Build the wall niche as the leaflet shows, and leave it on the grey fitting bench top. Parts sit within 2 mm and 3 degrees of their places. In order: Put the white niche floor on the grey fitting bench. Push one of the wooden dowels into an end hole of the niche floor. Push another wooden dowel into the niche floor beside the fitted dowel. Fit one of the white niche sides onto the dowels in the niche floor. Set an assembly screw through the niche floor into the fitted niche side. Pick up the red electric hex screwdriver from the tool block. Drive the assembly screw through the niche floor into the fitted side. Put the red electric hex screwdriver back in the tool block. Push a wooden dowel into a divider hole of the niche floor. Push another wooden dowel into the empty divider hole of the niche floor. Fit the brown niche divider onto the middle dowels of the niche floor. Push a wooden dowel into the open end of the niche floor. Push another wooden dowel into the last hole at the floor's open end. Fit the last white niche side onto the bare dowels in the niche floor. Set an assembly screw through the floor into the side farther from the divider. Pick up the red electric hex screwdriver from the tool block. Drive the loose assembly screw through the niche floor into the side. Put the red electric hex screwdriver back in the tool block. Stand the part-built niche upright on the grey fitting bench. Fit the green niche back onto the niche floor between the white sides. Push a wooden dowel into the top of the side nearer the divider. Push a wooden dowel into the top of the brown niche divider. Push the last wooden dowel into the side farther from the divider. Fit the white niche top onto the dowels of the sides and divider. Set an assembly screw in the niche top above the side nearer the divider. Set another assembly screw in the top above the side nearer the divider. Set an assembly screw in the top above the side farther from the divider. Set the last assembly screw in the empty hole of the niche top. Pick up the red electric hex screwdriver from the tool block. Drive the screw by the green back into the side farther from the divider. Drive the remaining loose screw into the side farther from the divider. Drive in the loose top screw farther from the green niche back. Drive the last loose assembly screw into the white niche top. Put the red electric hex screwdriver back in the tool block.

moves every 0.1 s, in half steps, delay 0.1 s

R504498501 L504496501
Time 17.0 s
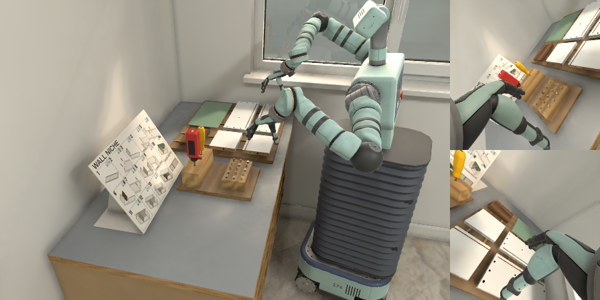C531 R547661638500600500411500545081t513490603i518589604m503590605e604597691 L527662535500600500589500454081t513510603i518411604m503411605e598644476

Lt506497501i500497499m500499500
Lt531478501i501492497m500492499
R502496501 Lt549452489i503479488m500481496
Lt543430472i504473481m500470487
Lt510424460i504477481m500471483
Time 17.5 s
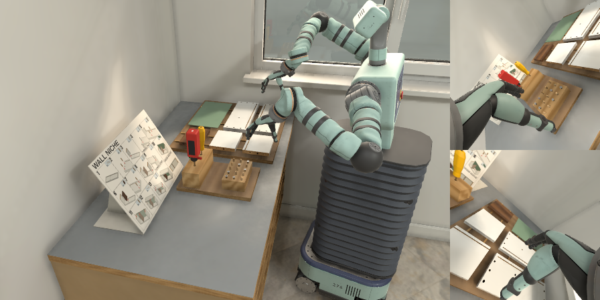C531 R547661638500600500411500545081t513490603i518589604m503590605e604597691 L527662535500600500589500454077t542492604i519403601m503402604e598644476

Lt487444468i502486486m500484489
Lt484472484i501497497m500492493
Li499501501m500498498
Lt496506506i494521516m500519512
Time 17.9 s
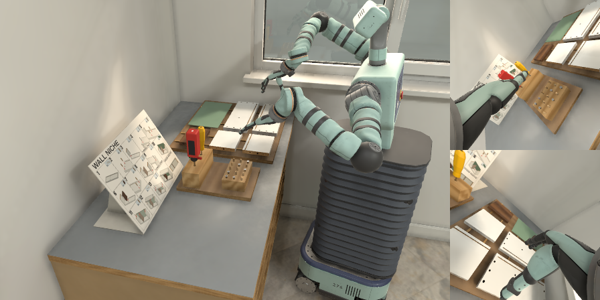C531 R547661638500600500411500545081t513490603i518589604m503590605e604597691 L527662535500600500589500454027t554418565i522381584m503375590e598644476

Lt492518510i492549523m500560514
Lt483530509i494567517m501583486
Lt473537499i497555506m502566462
Lt476530494i500532498m502531463
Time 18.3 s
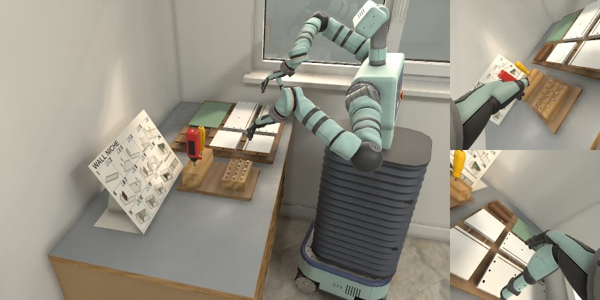C531 R547661638500600500411500545081t513490603i518589604m503590605e604597691 L527662535500600500589500454000t543431575i514425607m503432602e598644476

hold
Lt493507497m500502494
Lt496504498i500504499m500501496
Rt506503501i500503499m500501500 Li500504499
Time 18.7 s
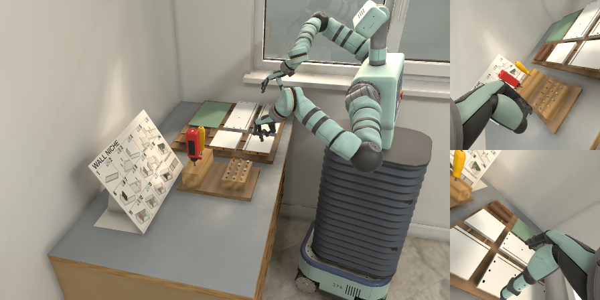C531 R547661638500600500411500545081t513490603i518589604m503590605e604597691 L527662535500600500589500454000t520460569i514456605m505463565e598644476

Rt531522501i501508497m500508499
Rt549548489i503521488m500519496
Rt543570472i504527481m500530487 Lt500501500
Rt510576460i504523481m500529483
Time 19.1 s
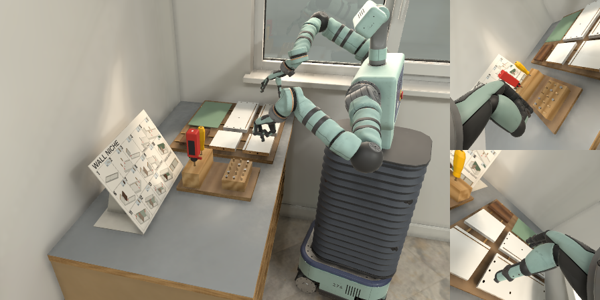C531 R547661638500600500411500545077t542508604i519597601m503598604e604597691 L527662535500600500589500454000t518462568i514460605m505464562e598644476

Rt487556468i502514486m500516489
Rt484528484i501503497m500508493
Ri499499501m500502498
Rt496494505i494479516m500480512
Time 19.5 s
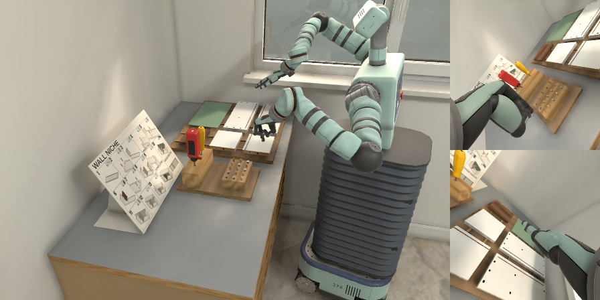C531 R547661638500600500411500545027t554582565i522619584m503625590e604597691 L527662535500600500589500454000t518463568i514460604m505464562e598644476

Rt492482510i492451523m500440514
Rt483470509i494433517m501417487
Rt473463499i497445506m502435462
Rt476470494m502468463
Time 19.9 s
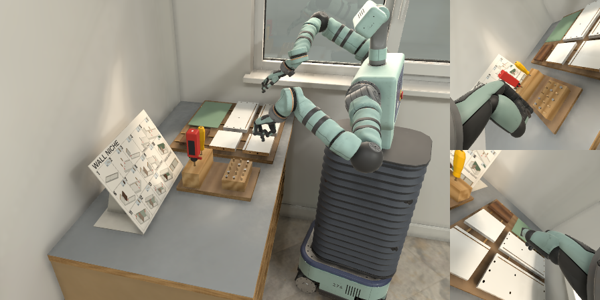C531 R547661638500600500411500545000t543569574i514575607m504568602e604597691 L527662535500600500589500454000t518463568i514460604m505464562e598644476

Rt484480496m501493482
Rt492491496i500497499m500498494
Rt497498498i500499500m500500496
Rt498498498i501496499m500500497 B499503506
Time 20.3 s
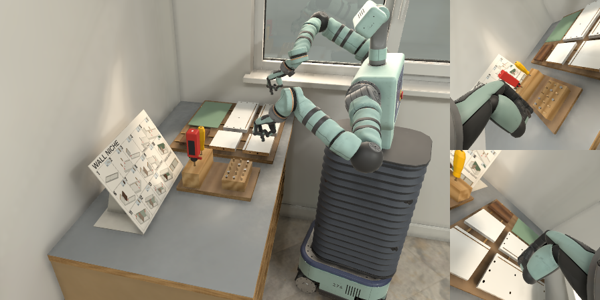C531 R547661638500600500411500545000t520539569i514544606m505537566e604597691 L527662535500600500589500454000t518463568i514460604m505464562e598644476

B497511521
B494521538
B491529550
L500502485 B490531555
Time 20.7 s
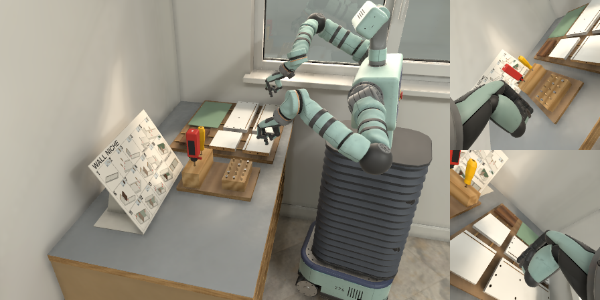C531 R544661628500600499408501540000t518537567i515541605m505537563e597597682 L531661524500600499592500460000t518463568i514460604m505464562e605644468

B491528551
B494522540
B497512521
hold
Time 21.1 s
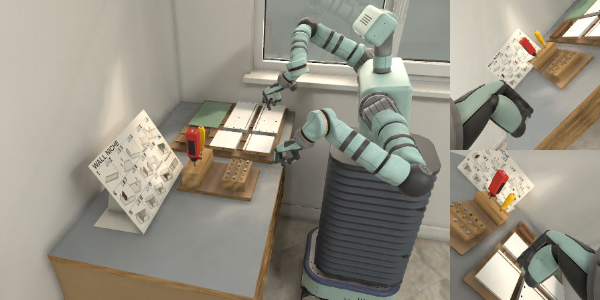C531 R539661595500600501403500525000t518537567i515540605m505537563e583597661 L542663490500600501597500474000t518463568i514460604m505464562e623644450

hold
hold
hold
hold
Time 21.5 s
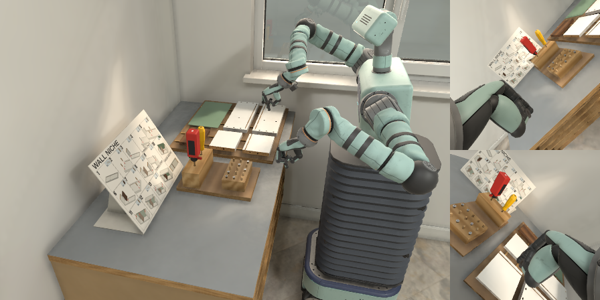C531 R539661597500600500403501525000t518537567i515540605m505537563e582597660 L542662492500600500597500475000t518463568i514460604m505464562e624644449

hold
hold
hold
R503498505
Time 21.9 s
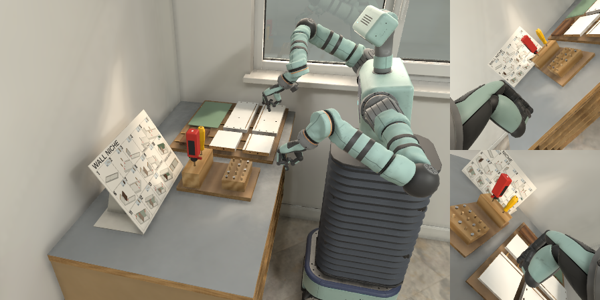C531 R539661595500600501403500524000t518537567i515540605m505537563e582597659 L542662490500600501597500475000t518463568i514460604m505464562e624644449

R503500497496500499500
R506506485486502496500e496510501
R510512471475506491500e493518504
R512518462462508488500e491528512
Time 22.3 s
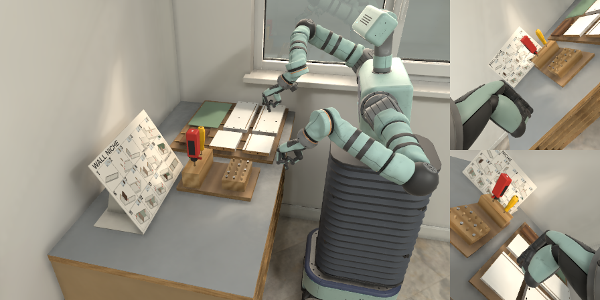C531 R539662594502600496403503525000t518537567i515540605m505537563e582598659 L542662490500600500597500475000t518463568i514460604m505464562e624644449

R517520451447512482500e489542520
R522518440434518474500e488552524
R523510428424524468500e488560524
R523494421412532456500e489570526
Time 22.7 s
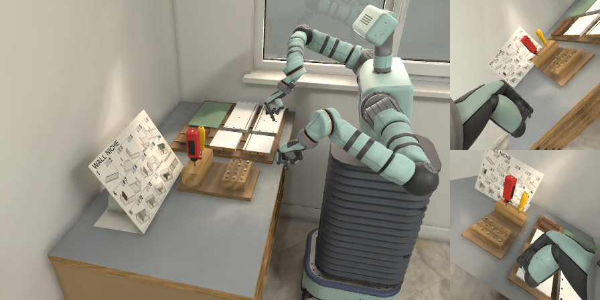C531 R543667581513590459408527529000t518537567i515540605m505537563e580606663 L542662490500600500597500475000t518463568i514460604m505464562e624644449

R520476423401540445500e493580533
R511454435393548435500e499588537
R496432453388552423500e505592536
R474416481382554413500e513598538
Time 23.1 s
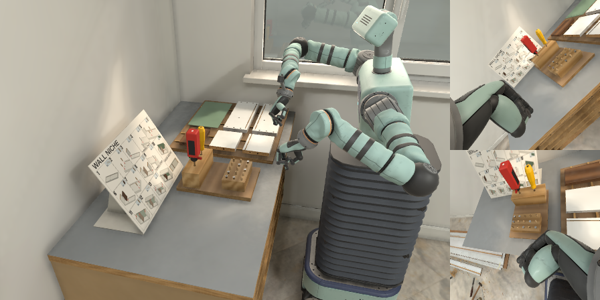C531 R547660562517532407438577515000t518537567i515540605m505537563e578622670 L542662490500600500597500475000t518463568i514460604m505464562e624644449

R450410516377554403500e521600539
R429416556372550398500e528604534
R413430595365548398500e537606532
R405456634362546402500e544606528
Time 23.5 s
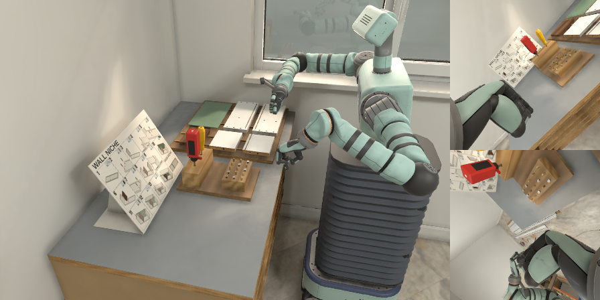C531 R534639565468448421497584446000t518537567i515540605m505537563e582642678 L542662490500600500597500475000t518463568i514460604m505464562e624644449

R408488668360542410500e553602526
R419522692362540420500e558596524
R438552703365542438500e561588518
R462578707372544452500e562580514
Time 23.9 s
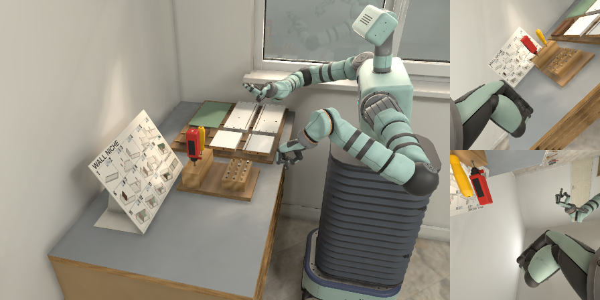C531 R512636602413451502502493400000t518537567i515540605m505537563e593663684 L542662490500600500597500475000t518463568i514460604m505464562e624644449

R486594701381546465500e563570510
R511604685392548478500e563562506
R533602666408550488500e557552503
R545596644425548495500e553544502
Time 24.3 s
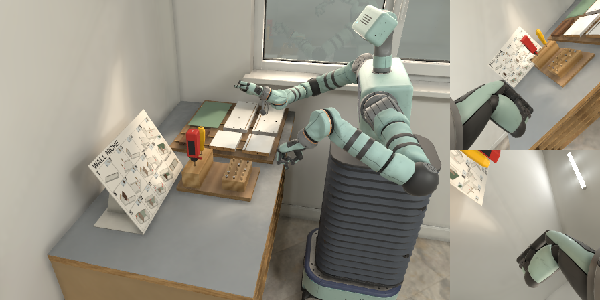C531 R507658647415506552462424447000t518537567i515540605m505537563e607677688 L542662490500600500597500475000t518463568i514460604m505464562e624644449

R551584619440544499500e546536500
R551570596452540500500e538530498
R547554574465534501500e530524496
R536538551477524502500e522516495
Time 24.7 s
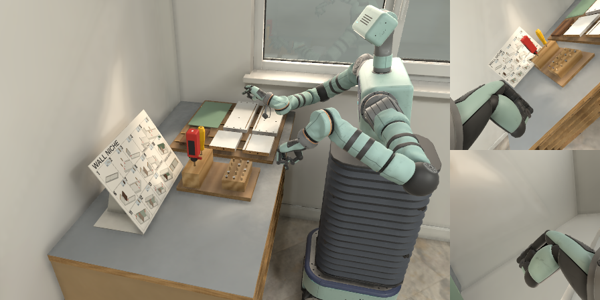C531 R517678674435537566452412502000t518537567i515540605m505537563e618685689 L542662490500600500597500475000t518463568i514460604m505464562e624644449

R523522529487516501500e511508497
R512506511
R505500503
hold
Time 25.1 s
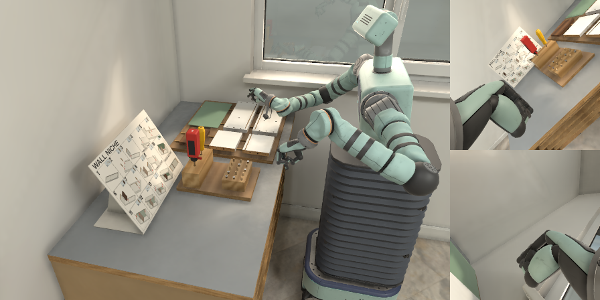C531 R523684682443544569454413518000t518537567i515540605m505537563e621687689 L542662490500600500597500475000t518463568i514460604m505464562e624644449

hold
R502496501
hold
hold
R504494501
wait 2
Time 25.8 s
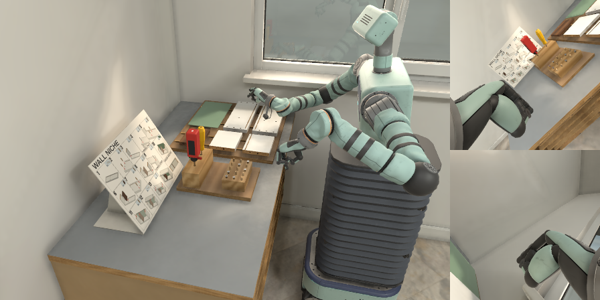C531 R523684682443544569454413518000t518537567i515540605m505537563e622687689 L542662490500600500597500475000t518463568i514460604m505464562e624644449

hold
L502498501
L498504501504496499500
L493512504511492499500e491520504
L485522509515490500500e486536507
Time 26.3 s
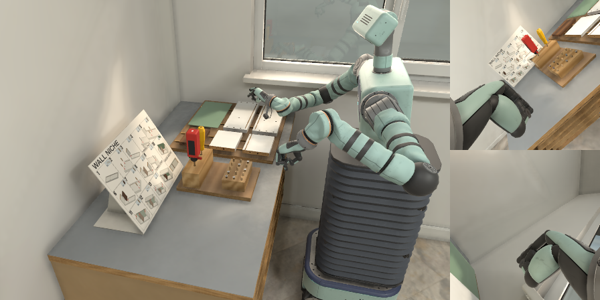C531 R523684682443544569454413518000t518537567i515540605m505537563e622687689 L542663490501600503597500477000t518463568i514460604m505464562e624644449

L478532513519488499500e481542509
L469542523524486496500e474552512
L462552535529484493500e464562518
L455558552531484492500e454568525
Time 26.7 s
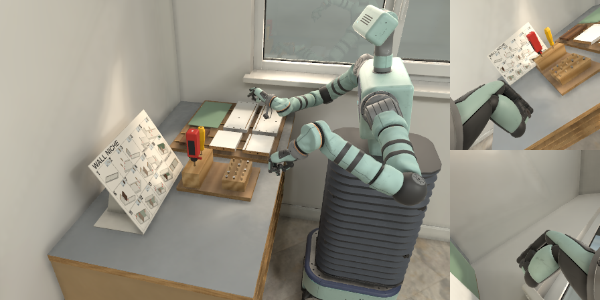C531 R523684682443544569454413518000t518537567i515540605m505537563e622687689 L535672495503598519599500487000t518463568i514460604m505464562e620654451

L451562576534486490500e443572535
L448564602534488488500e430574546
L447562629535492486500e419570557
L451556657530498487500e409562569
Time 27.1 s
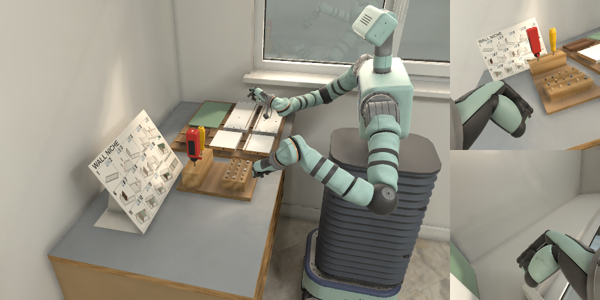C531 R523684682443544569454413518000t518537567i515540605m505537563e622687689 L524687514509589544600492496000t518463568i514460604m505464562e607669458

L460548684526504488500e400552583
L473536704521510489500e393538594
L491522715515514491500e391520602
L511512716507518496500e394502611
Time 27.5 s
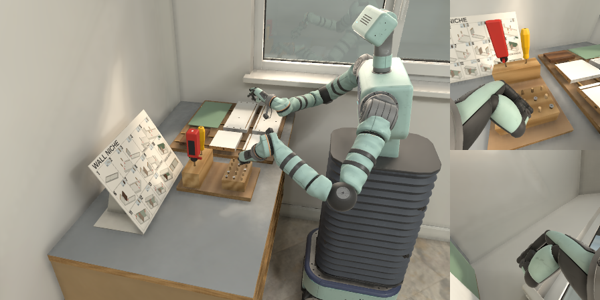C531 R523684682443544569454413518000t518537567i515540605m505537563e622687689 L516697556520579558598483489000t518463568i514460604m505464562e585680476

L531506711502520501500e400486614
L546502696496522507500e408470614
L555500676491524512500e421456614
L560500650489522518500e434444609
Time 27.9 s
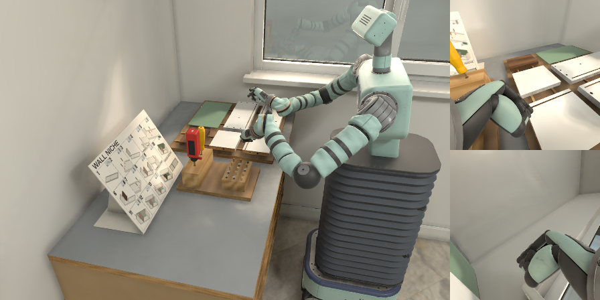C531 R523684682443544569454413518000t518537567i515540605m505537563e622687689 L523700601528580553595484474000t518463568i514460604m505464562e562677500

L559504623488520522500e447440600
R502496499 L553508597486518523500e458438590
L542510575488516524500e468440581
L531508556490516524500e478444569
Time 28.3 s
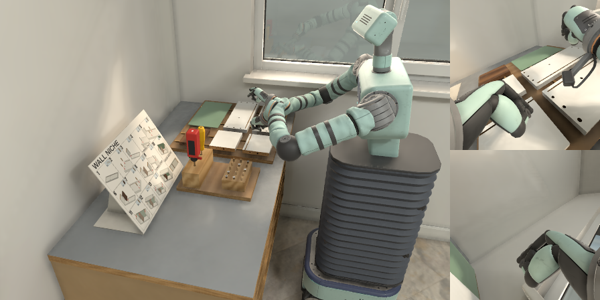C531 R523684682443544569454413518000t518537567i515540605m505537563e622687689 L534702627521589540592496461000t518463568i514460604m505464562e550664523

L523506539490512522500e485450556
L516504527491510518500e492458546
L508502517495508513500e496470532
L504500507498504508500e497482518
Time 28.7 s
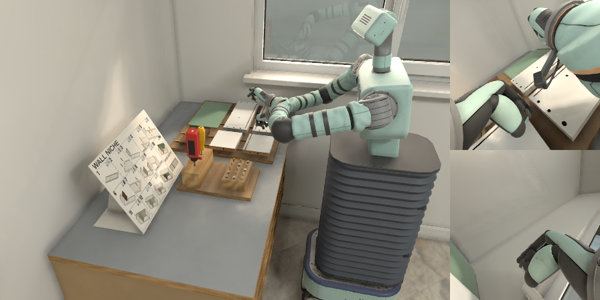C531 R523684682443544569454413518000t518537567i515540605m505537563e622687689 L538704635510594532588507452000t518463568i514460604m505464562e546653535

L504498501
hold
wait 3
L503496497
L503494495
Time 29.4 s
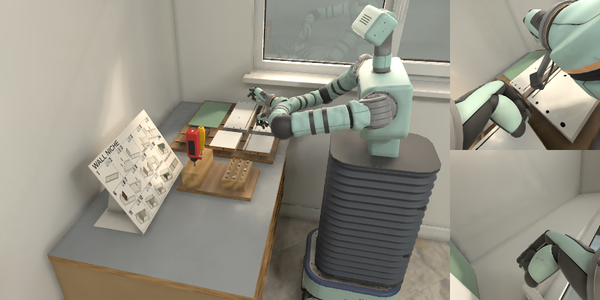C531 R523684682443544569454413518000t518537567i515540605m505537563e622687689 L538705636508595531587508451000t518463568i514460604m505464562e546651538

hold
hold
hold
R501476498498504499500
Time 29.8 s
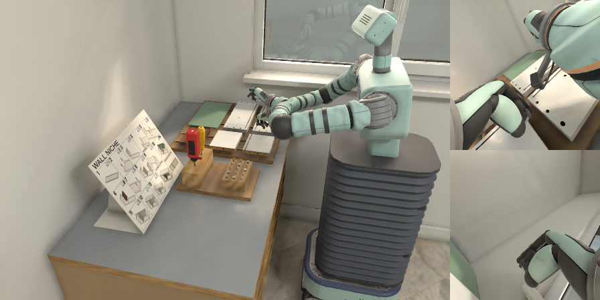C531 R523684682443544569454413518000t518537567i515540605m505537563e622687689 L538704635508595531587508451000t518463568i514460604m505464562e546651537

R502454499494508498500
R507440504489512495500
R516436510487518495500e477500484
R529454522485522494500e486506482
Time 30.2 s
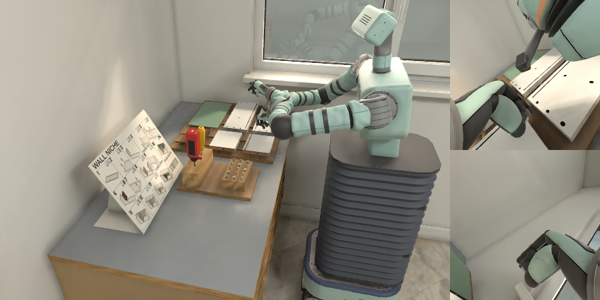C531 R524674683450550570453416527000t518537567i515540605m505537563e619687687 L538704635508595531587508451000t518463568i514460604m505464562e546651537

R541478533482524491500e497516479
R546492539482526491500e502522478
R546494539482526491500e502520476
R548494539482526491500e500518475
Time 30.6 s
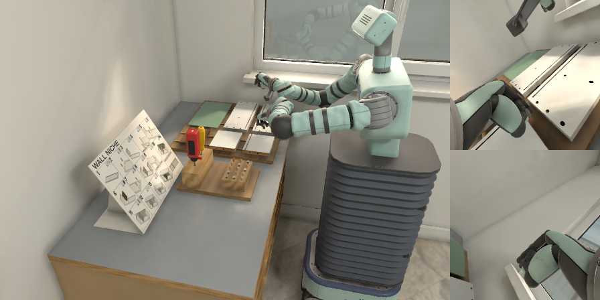C531 R533671691466563570455424546000t518537567i515540605m505537563e619690683 L538704635508595531587508451000t518463568i514460604m505464562e546651537

R548496539482528491500e496516474
R548496539482528491500
R547494541482526491500
R547496541482526491500
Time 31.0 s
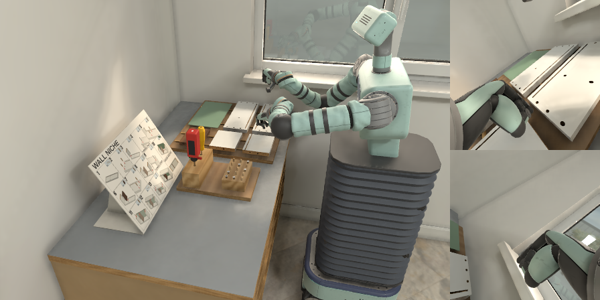C531 R544671700484575564460435565000t518537567i515540605m505537563e619694678 L538704635508595531587508451000t518463568i514460604m505464562e546651537

R548496539482526491500
R546502539482526491500
R544514538484526492500
R537540532486524492500e509508490
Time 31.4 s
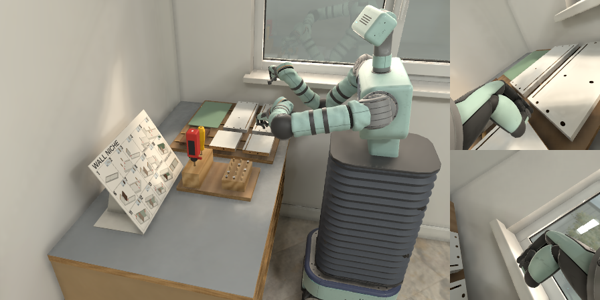C531 R554672709501584554470449581000t518537567i515540605m505537563e616696672 L538704635508595531587508451000t518463568i514460604m505464562e546651537

R527570524489518493500e526516494
R515586512493512496500e537522493
R506590502496506499500e539520494
R501580498498502499500e534514497
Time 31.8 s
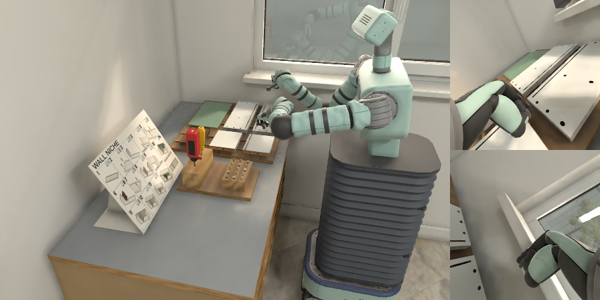C531 R559689714511588547479456587000t518537567i515540605m505537563e622700670 L538704635508595531587508451000t518463568i514460604m505464562e546651537

R501568498498502499500e525510498
R501550498
R501530498
R502512499
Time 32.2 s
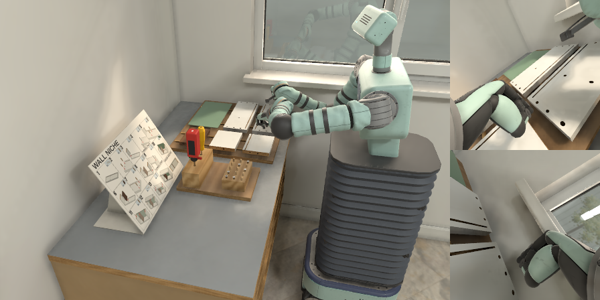C531 R559703714512588546479457588000t518537567i515540605m505537563e628702669 L538704635508595531587508451000t518463568i514460604m505464562e546651537

hold
hold
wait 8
R501498496
hold
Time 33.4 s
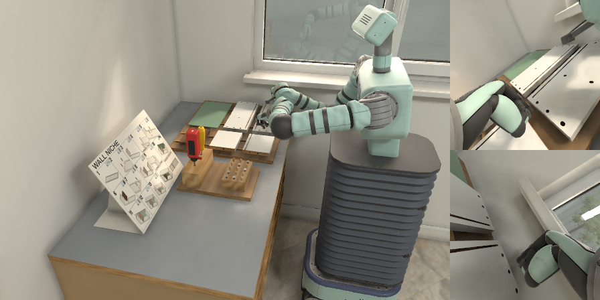C531 R559704714512588545479457588000t518537567i515540605m505537563e629703669 L538704635508595531587508451000t518463568i514460604m505464562e546651537

R501496496
hold
hold
R509506515500502500500
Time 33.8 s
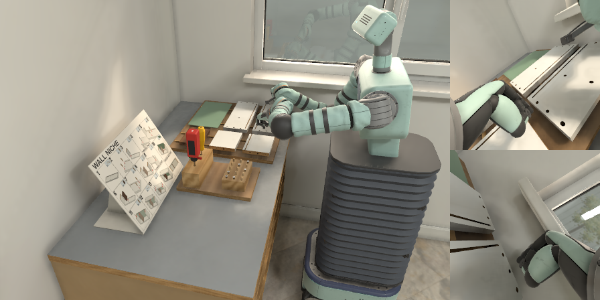C531 R559704713512588545479457588000t518537567i515540605m505537563e629703669 L538704635508595531587508451000t518463568i514460604m505464562e546651537

R513516528
R515520531498498501500
R512518524494496500500
R509512515492494500500
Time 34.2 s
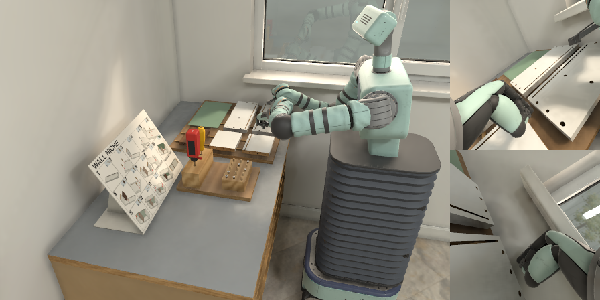C531 R562708719512589544479459589000t518537567i515540605m505537563e632703672 L538704635508595531587508451000t518463568i514460604m505464562e546651537

R505506503490492499500
R502504499490492499500
R501504498490492499500
R502504501489492501500
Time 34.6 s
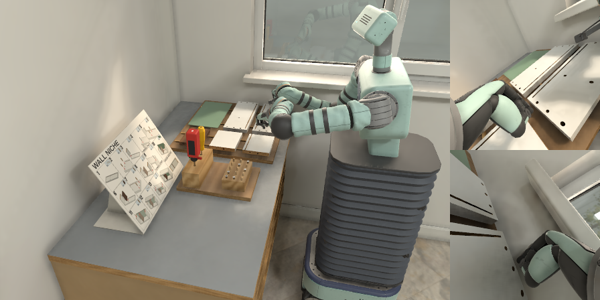C531 R562711720510592538474466590000t518537567i515540605m505537563e635702674 L538704635508595531587508451000t518463568i514460604m505464562e546651537

R502504501489492501500e507496512 L502500499
R502504499490492499500 L502516501
R502504499490492499500 L501534502500502500500
R501504496490494499500 L502538501
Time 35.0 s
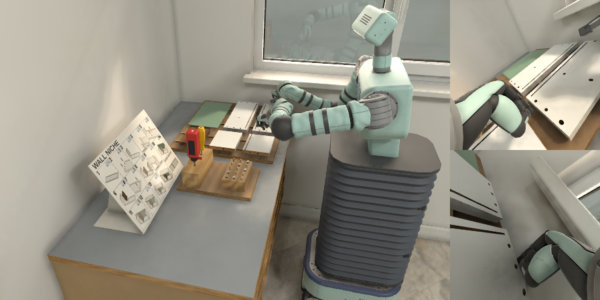C531 R562713720508595530468473591000t518537567i515540605m505537563e636702675 L538707636509595531587508451000t518463568i514460604m505464562e546652538

R498502491494496500500 L504536501
R498498485 L507520506
R498496483498498499500 L508506510
R500498484 L510498511
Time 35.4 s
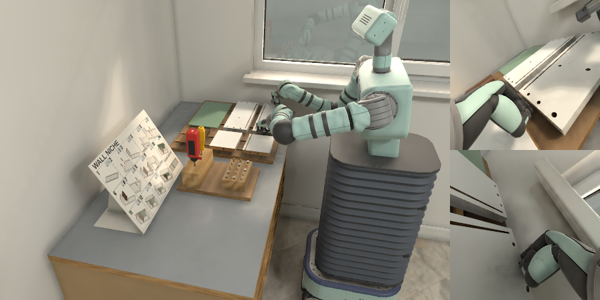C531 R562714718507596527466477591000t518537567i515540605m505537563e637702675 L539714637509595531587508451000t518463568i514460604m505464562e548657539

R500498485500500500500 L508496508
L507496506500500500500
Ri500496499
R500498494 Li500498501
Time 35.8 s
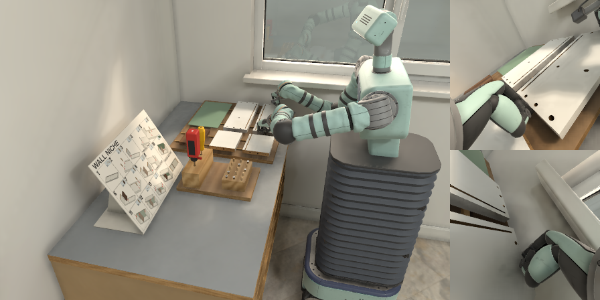C531 R562714717508596526466478591000t518537567i514546606m505537563e636703674 L540714639508595530587508451000t518463568i515462604m505464562e548658541

hold
R500494494i501493498 L504494501i500497501
R499486489494494500500i501491498 L502484494498494499500i499496501
R497476481485488502500i501490497 L499474487497488497500
R495468472482486504500i502490497 L497470479497488497500e491476494
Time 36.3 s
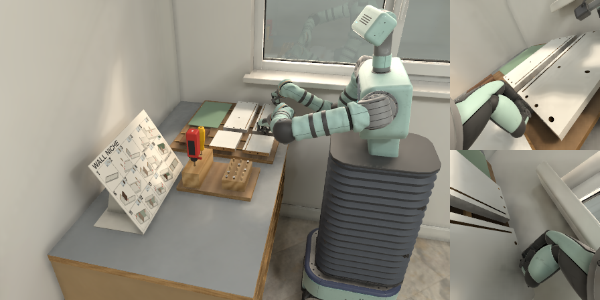C531 R561713716507597523463481591000t518537567i513547606m505537563e636703673 L540713638508595529588507454000t518463568i515461604m505464562e548657541

R493468465483484502500i502489497 L496468470497488497500i499496501
R488470458483484502500i502488496e477500486 L493468463497486497500
R484470450482486504500i502488496e470500480 L489470456495486497500i499496501
R477470436482484504500i502487495e463502468 L482470444495486497500i499495501
